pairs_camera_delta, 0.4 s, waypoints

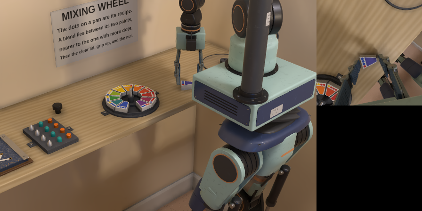R 105 -95 1789, -1 86 52, 100 0 2, 56. Base. Camera 861, 1 -86 -51

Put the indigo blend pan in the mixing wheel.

position x=+0 y=+2 z=+1 rotation rx=+0.1 ry=+0.0 rz=+0.0 grip=-13 | base forward=+0 left=+0 turn_left=+0.0
